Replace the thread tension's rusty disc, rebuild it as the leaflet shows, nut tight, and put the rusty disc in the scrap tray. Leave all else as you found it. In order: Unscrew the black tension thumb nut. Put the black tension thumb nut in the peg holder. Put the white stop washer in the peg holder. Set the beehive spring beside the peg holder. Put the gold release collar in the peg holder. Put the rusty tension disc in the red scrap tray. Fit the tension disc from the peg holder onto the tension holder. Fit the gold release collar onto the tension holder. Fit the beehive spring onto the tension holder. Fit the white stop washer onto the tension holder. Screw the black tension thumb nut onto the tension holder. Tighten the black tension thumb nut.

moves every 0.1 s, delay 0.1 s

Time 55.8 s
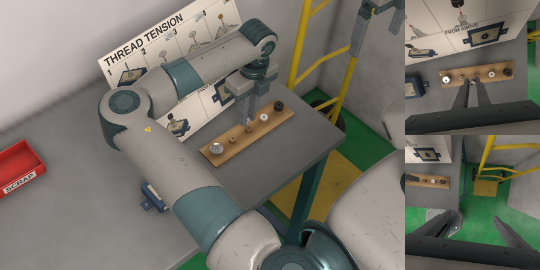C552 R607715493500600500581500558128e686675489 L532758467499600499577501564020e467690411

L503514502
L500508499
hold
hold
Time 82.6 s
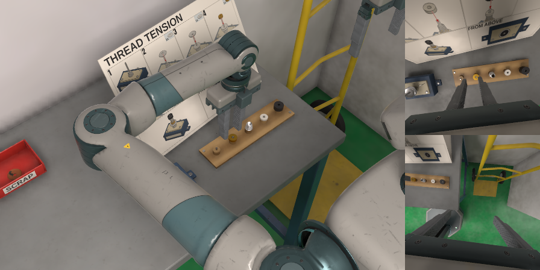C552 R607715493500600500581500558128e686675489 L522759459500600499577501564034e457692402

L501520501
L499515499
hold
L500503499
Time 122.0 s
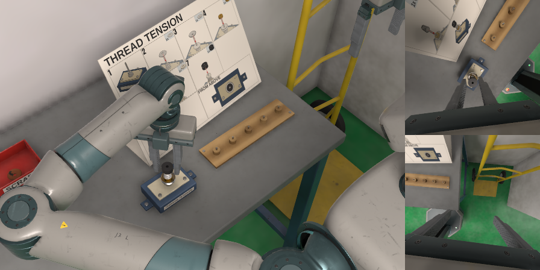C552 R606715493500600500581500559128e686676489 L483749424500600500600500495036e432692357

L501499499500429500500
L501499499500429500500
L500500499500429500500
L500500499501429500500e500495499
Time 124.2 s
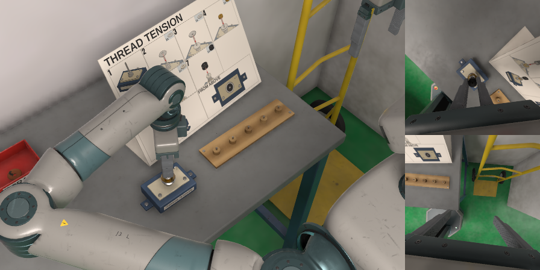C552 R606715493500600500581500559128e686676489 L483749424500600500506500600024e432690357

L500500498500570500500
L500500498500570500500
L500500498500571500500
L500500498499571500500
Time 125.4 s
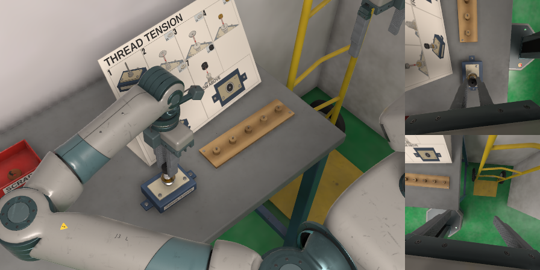C552 R606715493500600500581500558128e686676489 L483749424500600500564500423024e431693357

L500500498500571501500
L500500498500571501500
L500500499500571501500
L500500499500571501500e500501501
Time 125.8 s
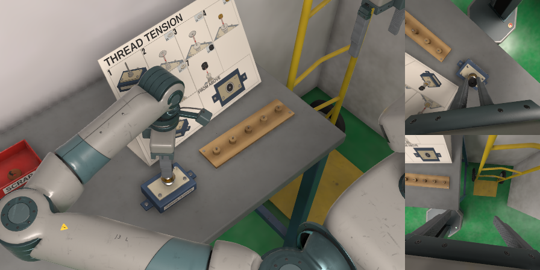C552 R606715493500600500581500558128e686676489 L483749424500600500486500401024e431693357

L500500499500571500500
L500500499500571500500
L500500498500571501500
L500500498500571501500
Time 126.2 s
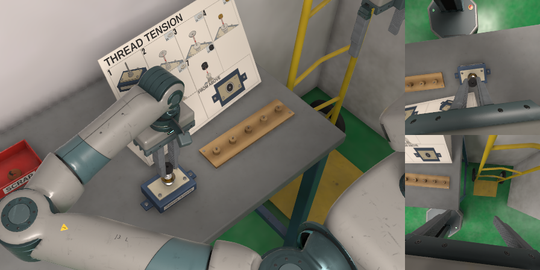C552 R606715493500600500581500559128e686676489 L483749424500600500418500443024e432694357

L500500499500569501500
L500500499500561500500e501500502
L500500499500550500500
L500500499500532500500
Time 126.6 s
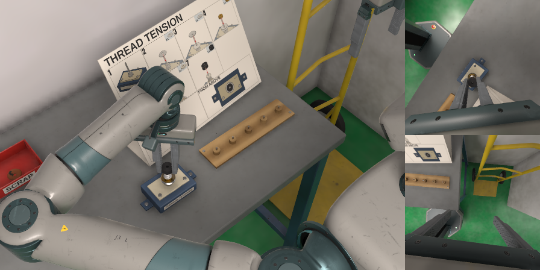C552 R606715493500600500581500559128e686676489 L483749424500600500401500517024e432695357

L500500499500516500512
hold
hold
hold
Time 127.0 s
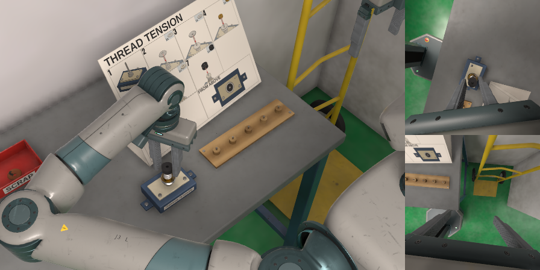C552 R606715493500600500581500558128e686676489 L483750424500600500407500537036e432695357

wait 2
L500499499500487500500
L500499499500471500500
L500499498500452500500
L500499498500440500500
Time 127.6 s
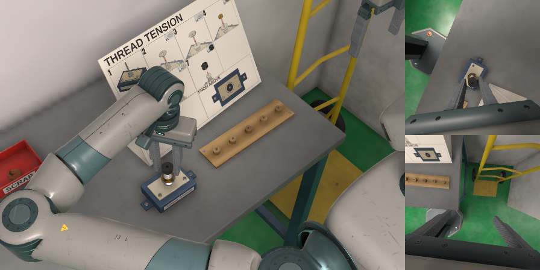C552 R606715493500600500581500559128e686676489 L483750424500600500402500519036e432695357

L500499498500433500500
L500499499500430501500e499496500
L500499499500429501500
L500499499500429501500
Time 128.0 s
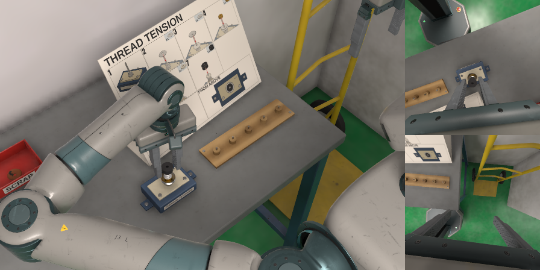C552 R606715493500600500581500559128e686676489 L483750424500600500417500444036e432694357

L500499499501429500500
L500499499501430500500
L500499499501430500500
L500499499500429500500e500495501
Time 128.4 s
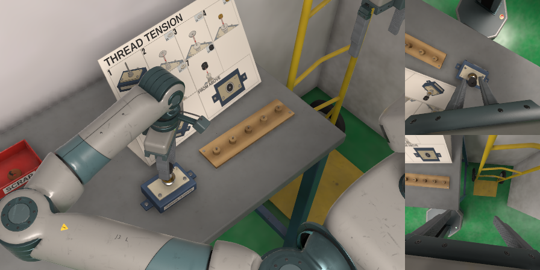C552 R606715493500600500581500559128e686676489 L483749424500600500485500401036e432693357

L500499499500429500500
L500499499500429500500
L500500499500429500500
L500500499500429500500
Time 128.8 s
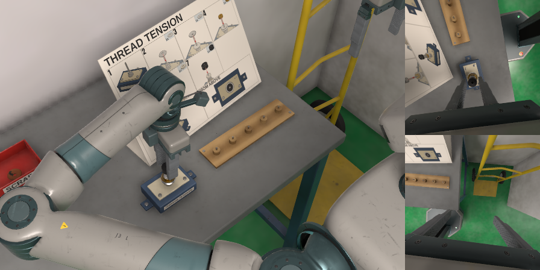C552 R606715493500600500581500559128e686676489 L483749424500600500571500429036e432692357

L500499499500429500500
L500499499501429500500
L500499499501429500500e499497499
L500499499501429500500
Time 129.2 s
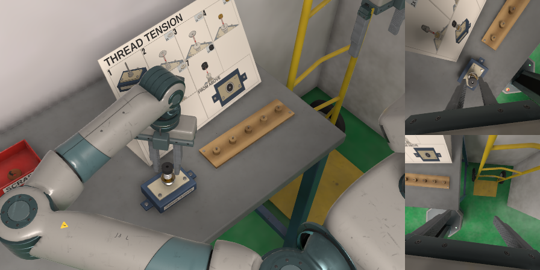C552 R606715493500600500581500559128e686676489 L483749424499600500600501495036e432692357

L500499499500429499500
L500499499500429499500
L500499499500429500500e499496499
L500499498500430500500
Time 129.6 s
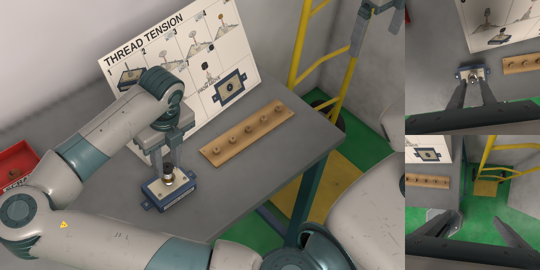C552 R606715493500600500581500559128e686676489 L483749424500600500563500577036e431691357

L501499498500430500500
L501500498501431500500
L500499499501438500500
L500499499501449500500e500496499
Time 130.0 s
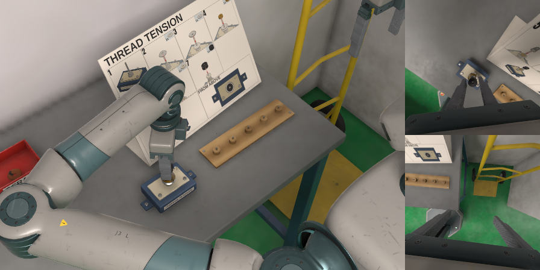C552 R606715493500600500581500559128e686675489 L483749423500600500497500600036e431690357

L500499499500468500500
L500499499500484500500
hold
L500499499500499500464
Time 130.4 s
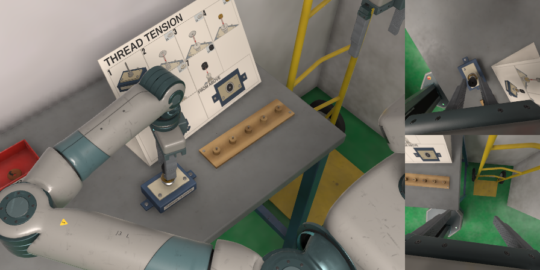C552 R606715493500600500581500558128e686676489 L483749424500600500461500592036e431689357

hold
hold
hold
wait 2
L500500499500514500500
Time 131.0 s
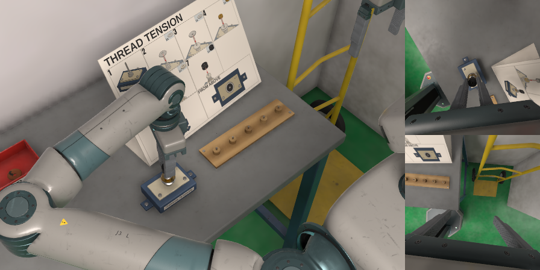C552 R606715493500600500581500559128e686676489 L483749424500600500461500592024e431689357

L500500499500529500500
L500500499500548500500
L500500499500560500500
L500500499500567500500
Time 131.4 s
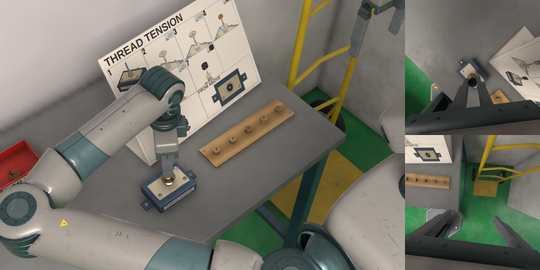C552 R606715493500600500581500559128e686676489 L483749424500600500496500600024e431689357

L500500498500570500500
L500500498500570500500e500502500
L500500498499571500500
L500500498499571500500
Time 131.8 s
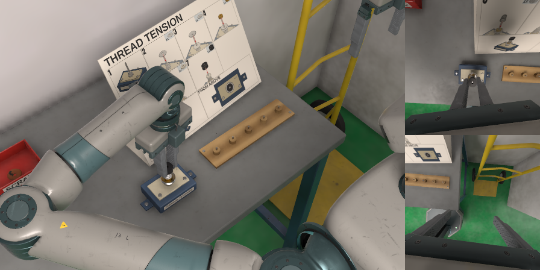C552 R606715493500600500581500558128e686676489 L483749424500600500570500571024e431691357

L500500498499571501500
L500500498500571501500
L500500498500571501500e500502501
L500500498500571501500
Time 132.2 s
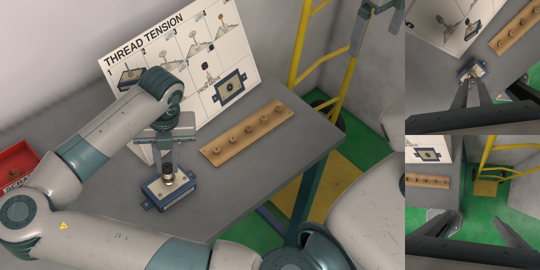C552 R606715493500600500581500559128e686676489 L483749424500600500600500496024e431692357

L500500498500571501500
L500500498500571501500
L500500498500571501500
L500500498500571501500e500501501
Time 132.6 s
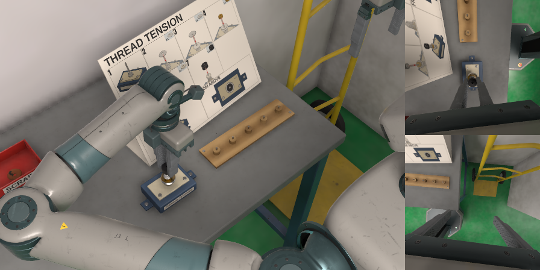C552 R606715493500600500581500558128e686676489 L483749424500600500564500423024e431692357

L500500498500571501500
L500500498500571501500
L500500498500571500500
L500500499500571500500
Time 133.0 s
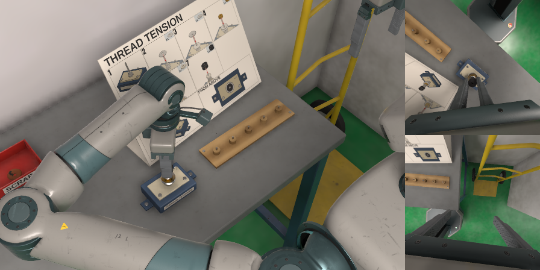C552 R606715493500600500581500559128e686676489 L483749424500600500486500401024e432693357

L500500499500571500500e501502502
L500500499500571500500
L500500499500571500500
L500500499500571500500
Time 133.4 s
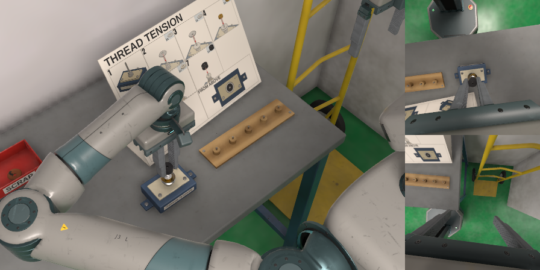C552 R606715493500600500581500559128e686676489 L483749424500600500418500443024e432694357

L500500499500569500500
L500500499500561500500
L500500499500550500500e501500502
L500500499500532500500
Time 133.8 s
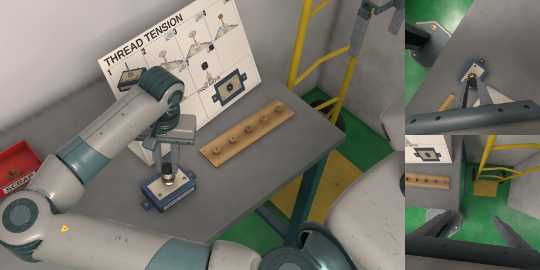C552 R606715493500600500581500559128e686676489 L483749424500600500401500517024e432695357

L500500499500516500512
hold
hold
hold
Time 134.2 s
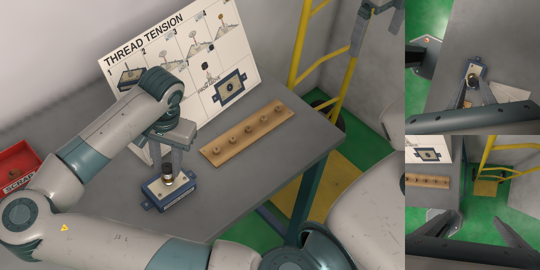C552 R606715493500600500581500559128e686675489 L483750424500600500407500537036e432695357

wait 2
L500499499500489500500
L500499499501477500500
L500499499501459500500
L500499498500446500500
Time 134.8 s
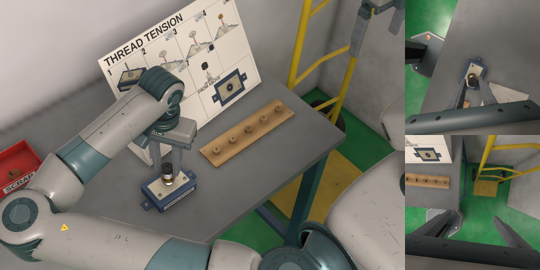C552 R606715493500600500581500559128e686675489 L483750424500600500402500522036e432695357

L500499498500438500500e501497502
L500500499500435500500
L500500499500433500500
L500500499500433500500
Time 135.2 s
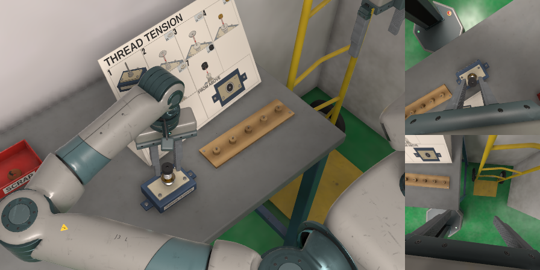C552 R606715493500600500581500559128e686676489 L483750424500600500408500462036e432694357

L500499499500433500500
L500499499500433500500e500496501
L500499499500433500500
L500499498500433500500
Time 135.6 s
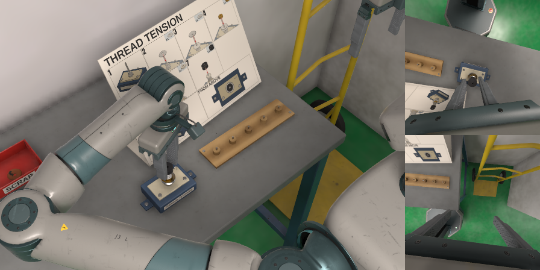C552 R606715493500600500581500559128e686676489 L483750424500600500462500408036e432694357

L500498499500433500500
L500500498500433500500
L500500499500434500500
L500500499500434500500
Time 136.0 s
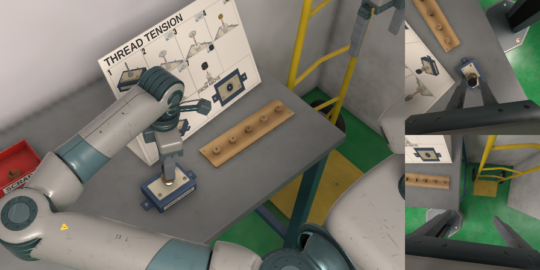C552 R606715493500600500581500558128e686676489 L483749424500600500539500408036e431693357

L500499499500433500500e500496500
L501499499500433500500
L500499499500433500500
L500500499500433500500
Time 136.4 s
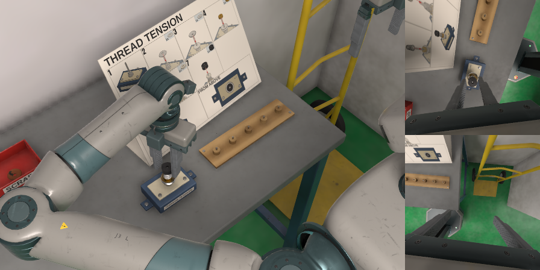C552 R606715493500600500581500559128e686676489 L483750424500600500593500462036e431692357

L500499499500433500500
L500499499500433500500
L500499499501434500500e501495500
L500499499501435500500
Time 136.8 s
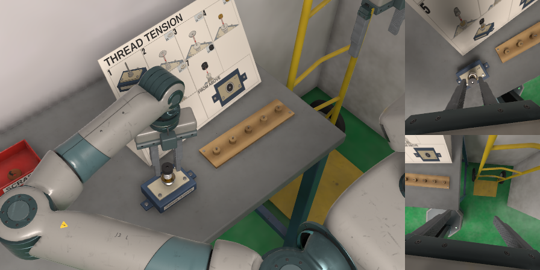C552 R606715493500600500581500559128e686676489 L483750424500600500592500539036e432692357

L500499498500444500500
L500499498500456500500
L500500499500474500500
hold
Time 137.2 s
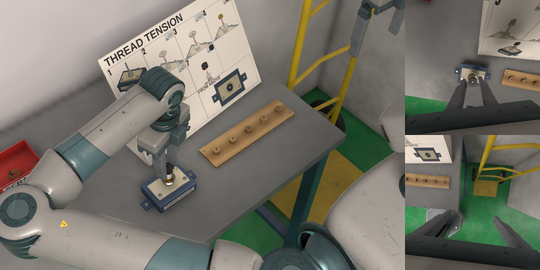C552 R606715493500600500581500558128e686676489 L483750424500600500543500590036e431690357

L501499499500496500500
L501499499500499500464
hold
hold
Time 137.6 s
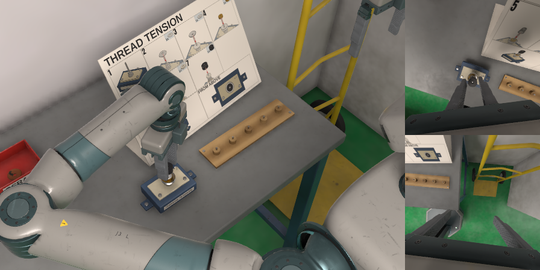C552 R606715493500600500581500559128e686676489 L483750424500600500537501593032e432690357

hold
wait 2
L500499499500511500500
L500499499500524500500
L500499499500541500500
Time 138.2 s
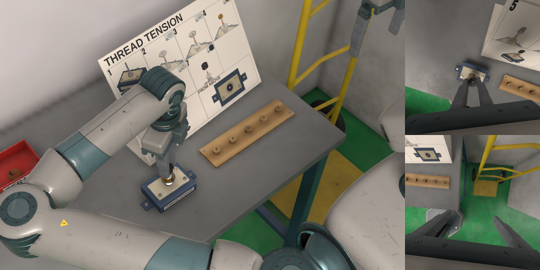C552 R606715493500600500581500559128e686676489 L483750424500600500543501590025e432690357

L500499499500554500500
L500499499500562500500
L500499499500565499500e500502500
L500499499500566500500
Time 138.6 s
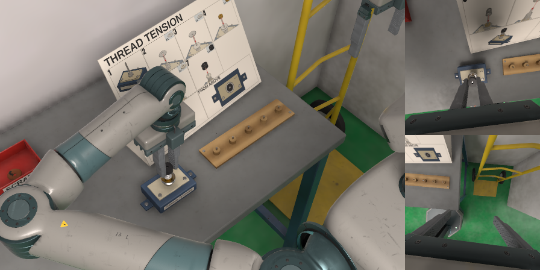C552 R606715493500600500581500559128e686676489 L483750424499600500582501557025e432691357

L500499499500567500500
L500499499500567500500
L500500499500567500500
L500500499499566500500e500501501
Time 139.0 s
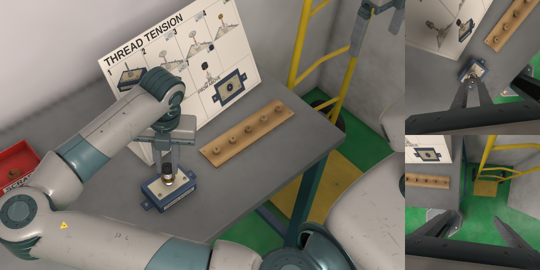C552 R606715493500600500581500559128e686676489 L483750424500600500598500482025e432692357

L500500499499566500500
L500500499499567500500
L500500499499567500500
L500500499500567500500
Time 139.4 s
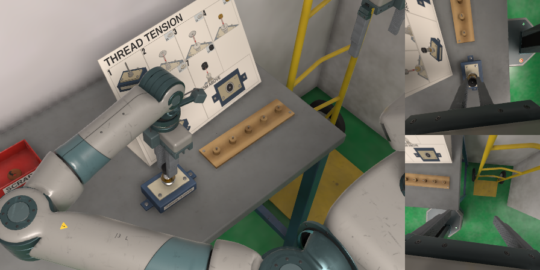C552 R606715493500600500581500559128e686676489 L483750424500600500558500418025e432692357

L500500499500566500500
L500500498500567500500
L500500498500565500500e501499502
L500500498500556500500
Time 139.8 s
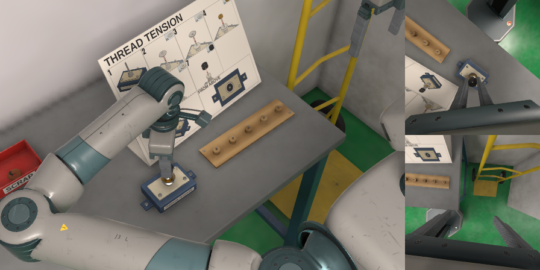C552 R606715493500600500581500558128e686676489 L483750424500600500483500401025e432694357

L500500498500543500500
L500500498500526500500
L500500498500513500500
hold
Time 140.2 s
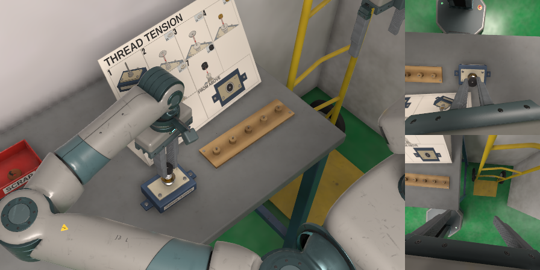C552 R606715493500600500581500558128e686677489 L483750424500600500433500425025e431694357

hold
hold
L500500498500507500500
L500500498500515500500
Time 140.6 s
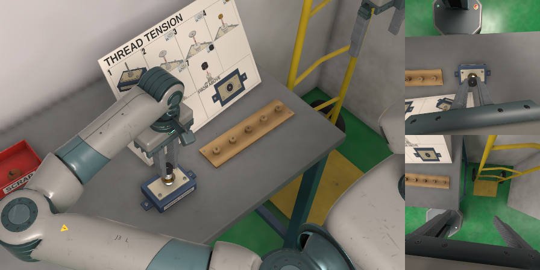C552 R606715493500600500581500558128e686677489 L483750424500600500430500428025e431694357

L500500498500527500500
L500500498500536501500
L500500498500542501500
L500500498499543501500
